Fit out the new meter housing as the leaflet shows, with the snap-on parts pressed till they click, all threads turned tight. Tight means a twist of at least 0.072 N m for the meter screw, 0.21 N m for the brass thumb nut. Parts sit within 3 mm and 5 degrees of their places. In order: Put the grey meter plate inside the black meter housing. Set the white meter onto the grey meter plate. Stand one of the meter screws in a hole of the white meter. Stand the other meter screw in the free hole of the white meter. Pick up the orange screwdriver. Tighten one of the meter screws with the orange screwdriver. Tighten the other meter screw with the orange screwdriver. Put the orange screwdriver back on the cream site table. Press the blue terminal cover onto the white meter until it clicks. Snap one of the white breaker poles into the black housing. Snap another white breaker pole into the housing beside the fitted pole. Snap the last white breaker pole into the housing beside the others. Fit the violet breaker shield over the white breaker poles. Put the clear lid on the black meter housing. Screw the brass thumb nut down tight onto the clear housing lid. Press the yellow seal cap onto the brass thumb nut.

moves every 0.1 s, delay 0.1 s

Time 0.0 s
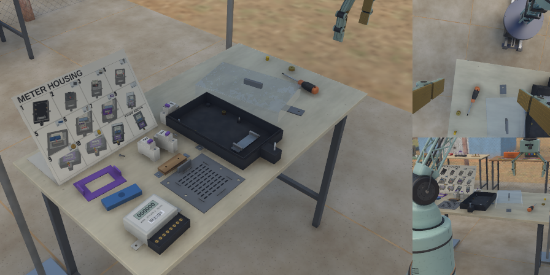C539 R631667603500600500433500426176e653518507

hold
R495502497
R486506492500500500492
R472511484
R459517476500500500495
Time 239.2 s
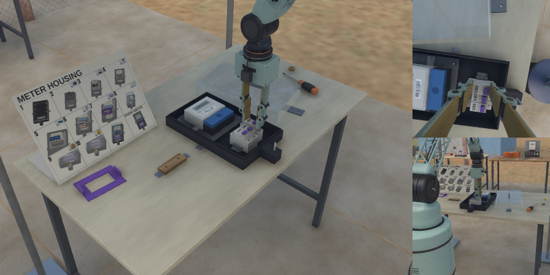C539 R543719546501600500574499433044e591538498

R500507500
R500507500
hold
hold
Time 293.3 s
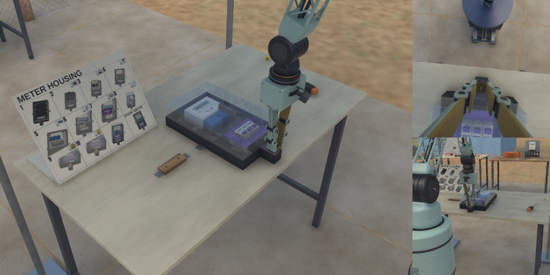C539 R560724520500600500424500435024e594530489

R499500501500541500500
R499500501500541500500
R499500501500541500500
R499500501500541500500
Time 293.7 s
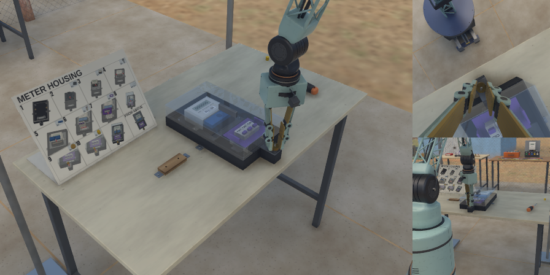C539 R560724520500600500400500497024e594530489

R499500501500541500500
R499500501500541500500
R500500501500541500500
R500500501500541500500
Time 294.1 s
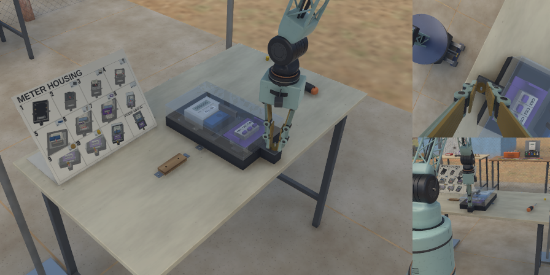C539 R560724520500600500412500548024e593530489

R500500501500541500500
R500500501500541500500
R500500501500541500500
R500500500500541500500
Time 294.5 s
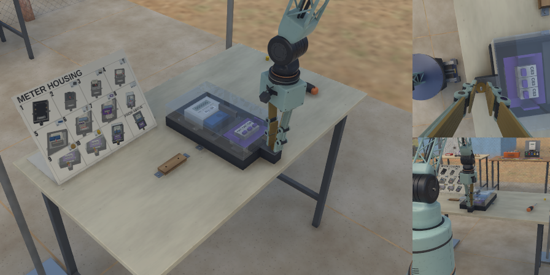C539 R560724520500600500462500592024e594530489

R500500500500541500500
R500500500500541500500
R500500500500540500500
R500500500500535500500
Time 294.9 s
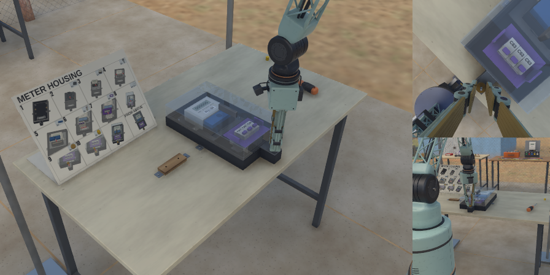C539 R560724520500600500514500599024e594530489

R500500500500528500500
R500500500500516500500
hold
hold
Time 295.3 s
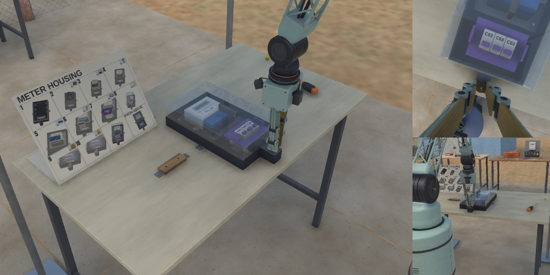C539 R560724520500600500552500585024e594530489

R500500500500500500510
R500500500500500500508
hold
hold
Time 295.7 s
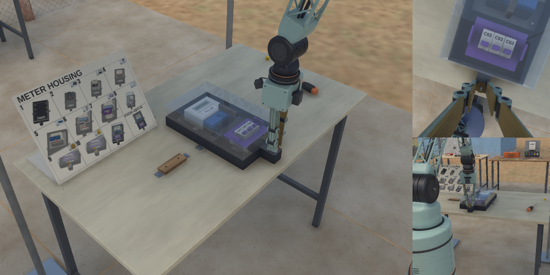C539 R560724520500600500552500585035e594530489

hold
hold
R500500500500498500500
R500499500500489500500
R500499500500478500500
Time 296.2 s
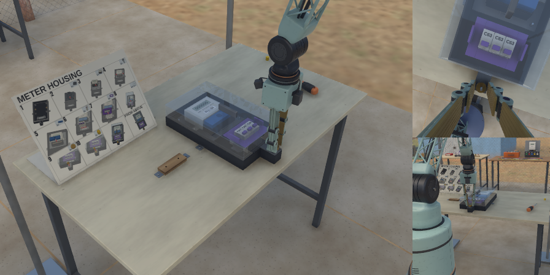C539 R560724520500600500551500586033e594530489

R500499500500468500500
R500499500500462500500
R500499500500460500500
R500499500500459500500
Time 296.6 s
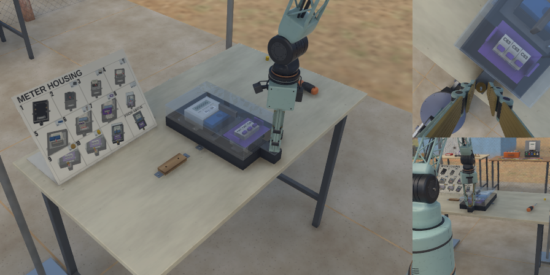C539 R560723520500600500504500600033e594530489

R500500500500459500500
R500500500500459500500
R500500500500459500500
R500500500500459500500
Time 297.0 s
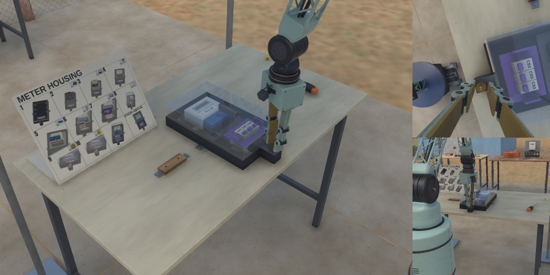C539 R560723520500600500446500584033e594530489

R500500500500459500500
R500500500500459500500
R500500500500459500500
R500500500500459500500
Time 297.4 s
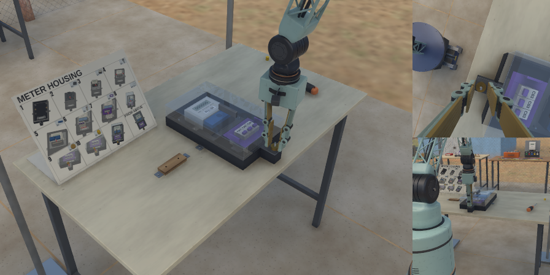C539 R560723520500600500408500539033e594530489

R500500500500459500500
R500500500500459500500
R500500500500459500500
R500500500500459500500
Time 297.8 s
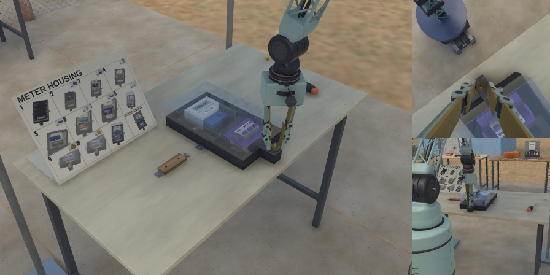C539 R560723520500600500402500480033e594530489

R500500500500459500500
R500500500501459500500
R500500500501459500500
R500500500500459500500
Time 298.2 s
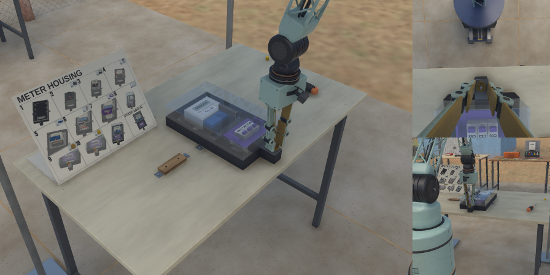C539 R560723520500600500426500433033e594530489

R500500500500459499500
R500500500500460500500
R500500500500460500500
R500500500500459500500
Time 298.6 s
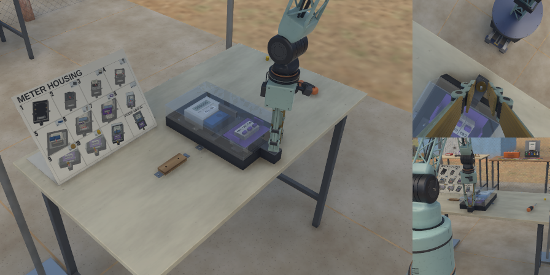C539 R560723520500600500484500401033e594530489

R499500500500459500500
R500500500500459500500
R501500500500459500500
R500500499500459500500
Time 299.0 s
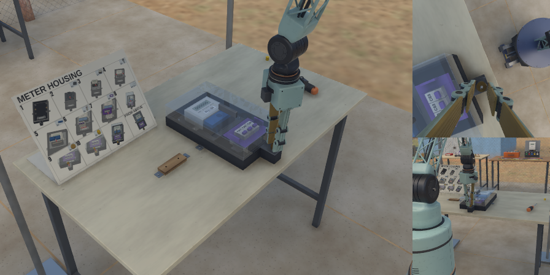C539 R560723520500600500544500410033e594530489

R500500500500459500500
R500500500500459500500
R500500500500459500500
R500500500500459500500
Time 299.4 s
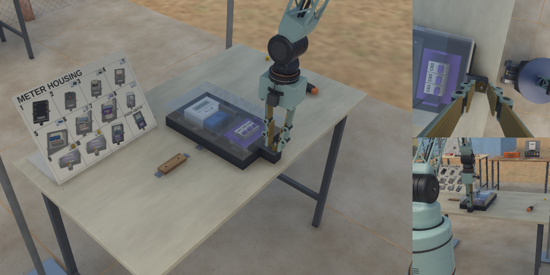C539 R560723520500600500587500451033e594530489

R500500500500459500500
R500501500500460500500
R500501500500459500500
R500501500500459500500
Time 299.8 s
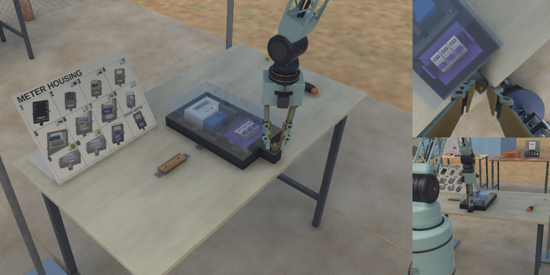C539 R560723520500600500600500509033e594530489

R500501500500463500500
R500501500500469500500
R500501500500479500500
R500500500
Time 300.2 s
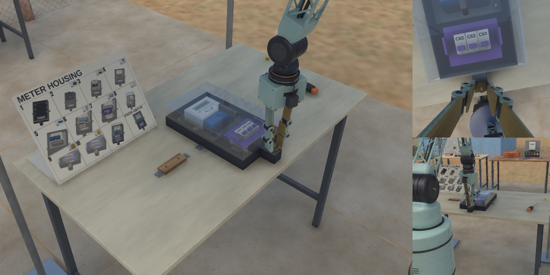C539 R560724520500600500583500556033e593530489

hold
R500500500500500500467
hold
hold
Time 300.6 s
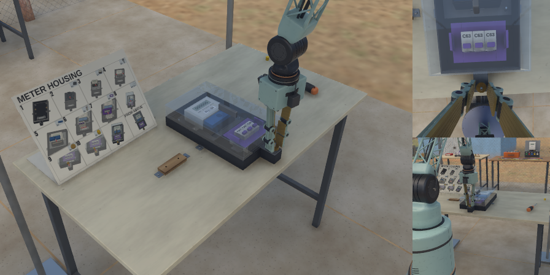C539 R560724520500600500580500560032e593530489

hold
hold
hold
hold
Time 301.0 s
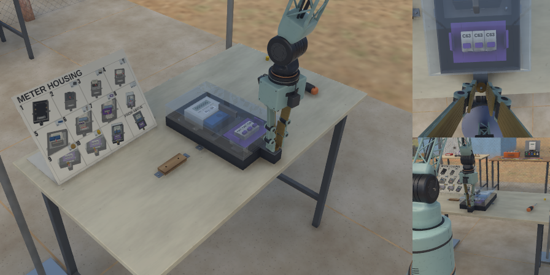C539 R560724520500600500580500560026e593530489

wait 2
R500500500500507501500
R500500500500518501500
R500500500500529500500
R499500500499536500500
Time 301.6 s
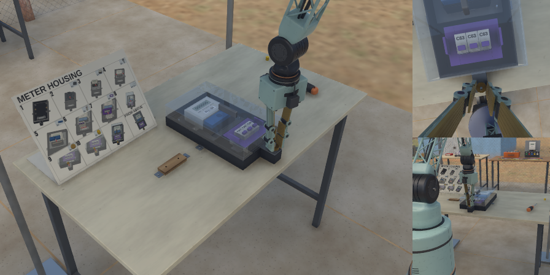C539 R560724520500600500592500539026e593530489

R499500500500540500500
R500500500500541500500
R500500500501541500500
R499500500500541501500
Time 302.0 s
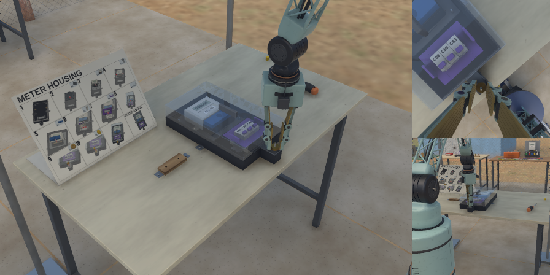C539 R560724520500600500598500481026e593530489

R499500500500541501500
R499500500500540500500
R499500500500540501500
R499500500500541501500
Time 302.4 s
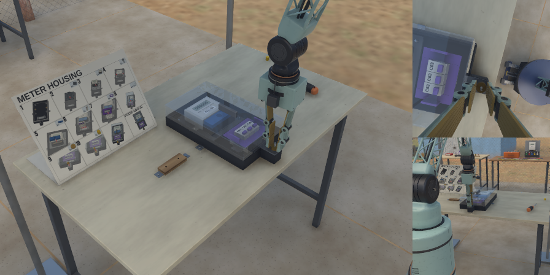C539 R560724520501600500570500429026e593530489

R499500500500541501500
R499500500500541500500
R499500500500541500500
R499500500500541501500
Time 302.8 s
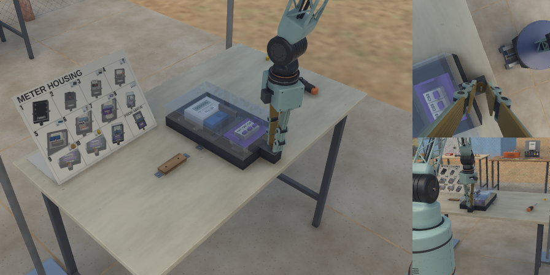C539 R560724520501600500517500401026e593530489

R499500500500541501500
R499500500500541499500
R499500500500540500500
R499500500501541501500
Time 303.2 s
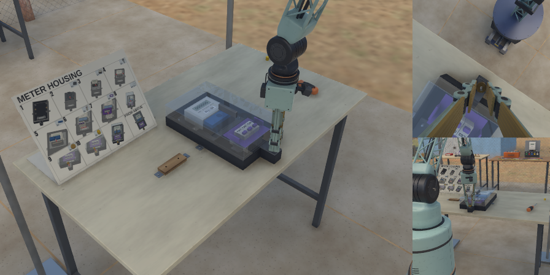C539 R560724520501600500458500409026e593531489

R499500500501541501500
R499500500500541500500
R499500501500541500500
R499500500500541500500
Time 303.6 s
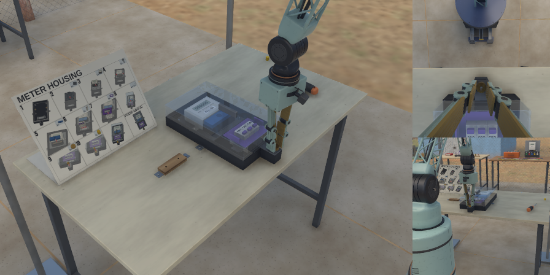C539 R560724520500600500414500450026e593530489

R499500500500541500500
R499500500500541500500
R499500501500541500500
R499500501500541500500
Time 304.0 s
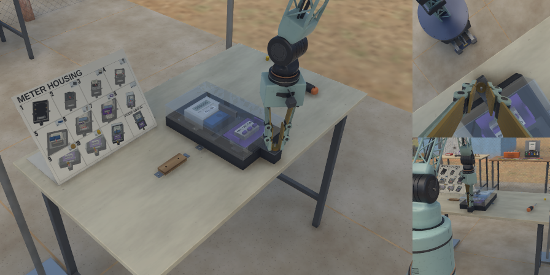C539 R560724520500600500400500508026e593530489

R499500500500541500500
R499500500501541500500
R500500500501541500500
R500500500500540501500
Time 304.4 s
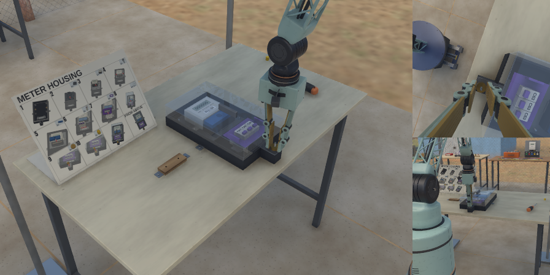C539 R560724520501600501422500563026e593530488

R500500501499540502500
R500500501500541501500
R500500501502542498500
R500500500501541499500
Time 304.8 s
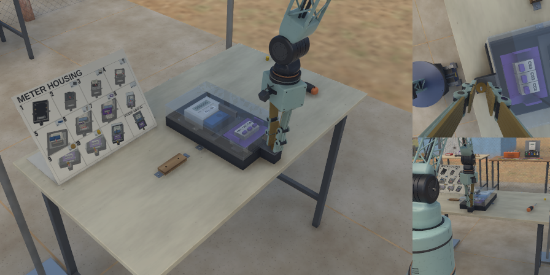C539 R560724520502600501472499596026e593531488

R499500500499541502500
R500500500499541502500
R500500500501539499500
R500500500500534499500
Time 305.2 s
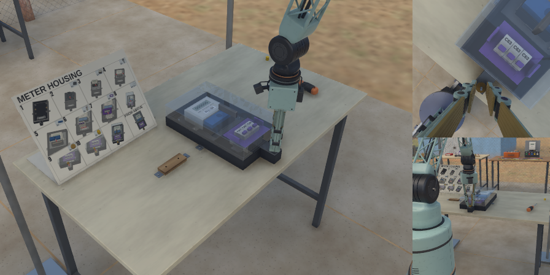C539 R560724520500600500523500597026e594530490

R500500500500527501500
R500500500500515501500
hold
hold
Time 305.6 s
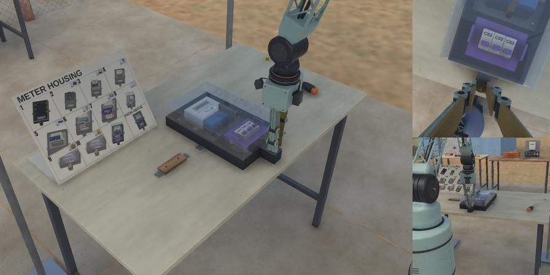C539 R560724520500600500553500585026e594530489

R500500500500500500510
R500500500500500500506
hold
hold
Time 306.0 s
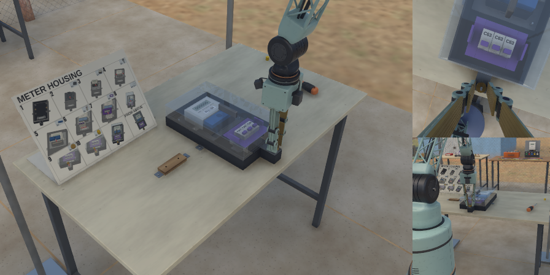C539 R560724520500600500553500585032e593530489

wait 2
R500500500500496500500
R500499500500486500500
R500499500500476500500
R500498500500467500500
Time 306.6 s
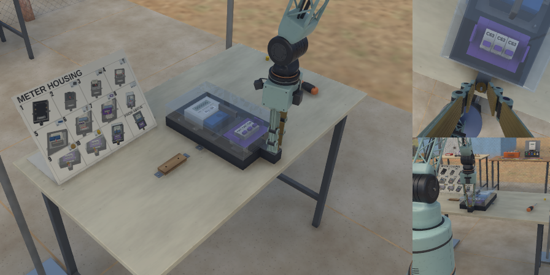C539 R560724520500600500541500591032e594530489

R500499500500461500500
R500499500500458500500
R500500500500458500500
R500500500500458500500
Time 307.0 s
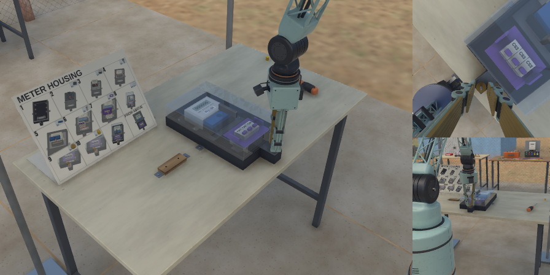C539 R560723520500600500485500599032e594530489

R500500500500458500500
R500500500500459500500
R500500500500459500500
R500500500500458500500
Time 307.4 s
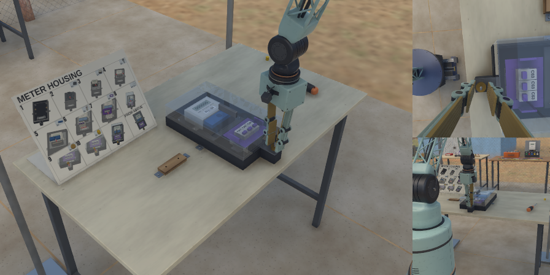C539 R560723520500600500431500572032e594530489

R500500500500458500500
R500500500500459500500
R500500500500459500500
R500500500500458500500
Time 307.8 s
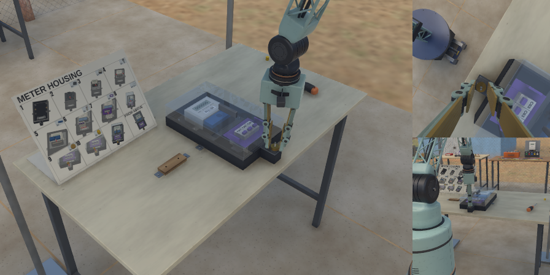C539 R560723520500600500402500519032e594530489

R500500500500458500500
R500500500500458500500
R500500500500459500500
R500500500500459500500
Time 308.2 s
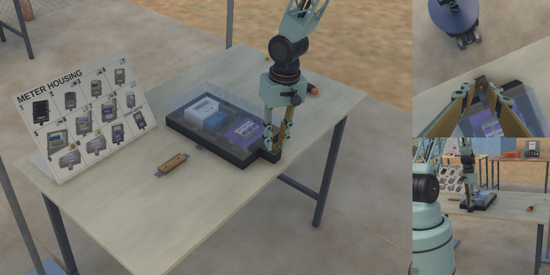C539 R560723520500600500409500459032e594530489

R500500500500459500500
R500500500501458500500
R500501500501458500500
R500501500500461500500
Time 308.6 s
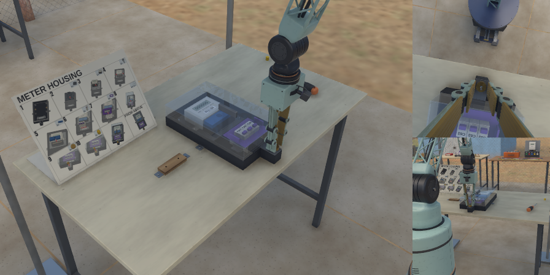C539 R560723520500600500449500414032e594530489

R499501500500467500500
R500501500500477500500
R500501500500489500500
R500501501500497500500
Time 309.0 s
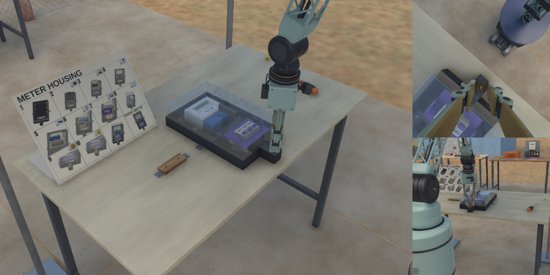C539 R560724520500600500489500401032e594530489

R500500500
R500500500500500500467
hold
R500500500
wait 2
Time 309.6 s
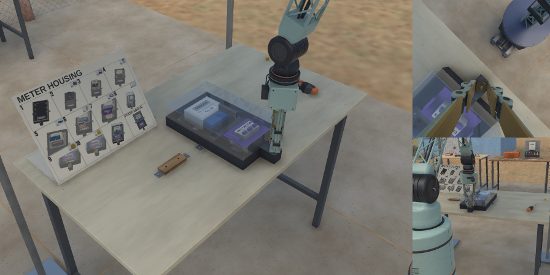C539 R560724520500600500490500400032e594530489

hold
hold
hold
hold
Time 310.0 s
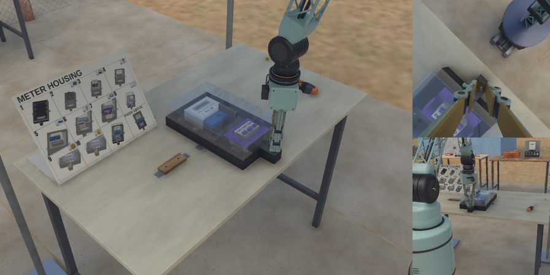C539 R560724520500600500490500400025e594530489

hold
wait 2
R500500500500505500500
R500500500500515500500
R500500500500526500500
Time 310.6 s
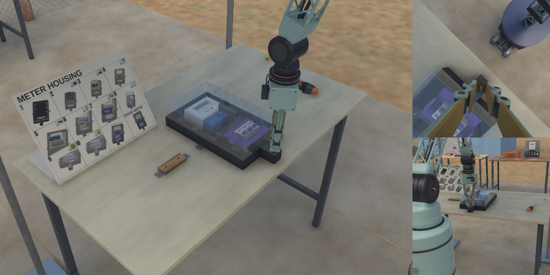C539 R560724520500600500485500401024e594530489

R500500500500535500500
R500500500500540500500
R500500500500541500500
R500500500500541500500
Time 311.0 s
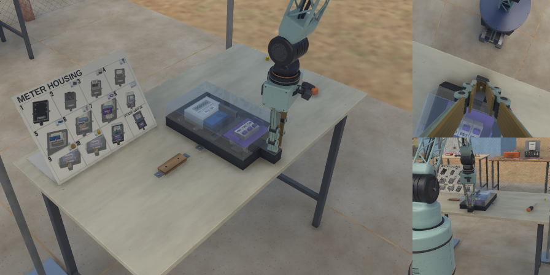C539 R560724520500600500438500422024e593530489

R500500500500542500500
R500500500500542500500
R500500500500541500500
R499500500500541500500
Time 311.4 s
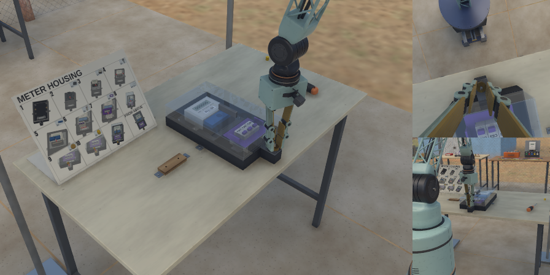C539 R560724520500600500406500465024e593530489

R499500500500542500500
R499500500500542500500
R499500500500542500500
R499500500500543501500
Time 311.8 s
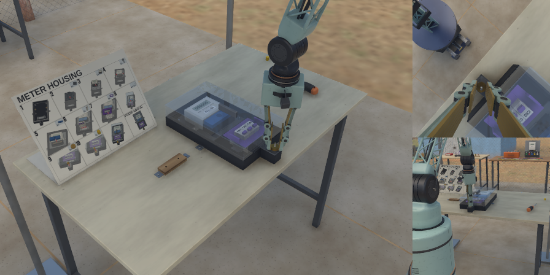C539 R560724520500600501403500524024e593530489

R499500500500543501500
R499500500500544501500
R499500500500541500500
R500500501500535500500
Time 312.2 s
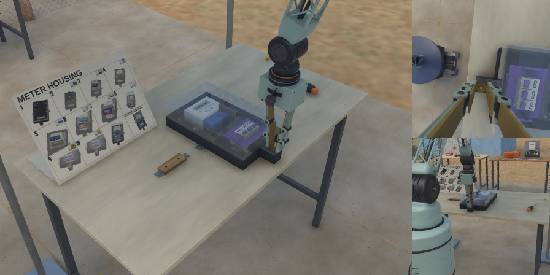C539 R560724520500600500439500580027e593530489

R500500501500525500500
R500500500500513501500
hold
hold
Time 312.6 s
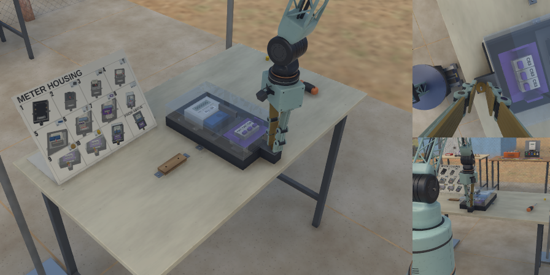C539 R560724520500600500466500594025e594530489

R500500500500504499500
R500500500500510500500
R500500500500513500500
R500500500500514500500
